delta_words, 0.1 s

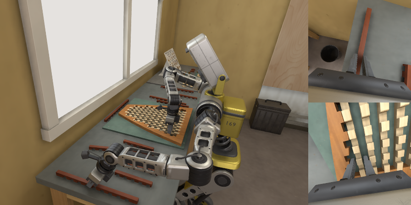R 146 641 984, 0 100 0, 31 0 95, 25. L -201 646 579, -47 87 16, 32 0 95, 15. Base. Camera 670, 3 42 91, 100 -8 0

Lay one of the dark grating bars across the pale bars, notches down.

R up 7 tipaway 0 L up 6 tipaway 0 close 15 B500500500
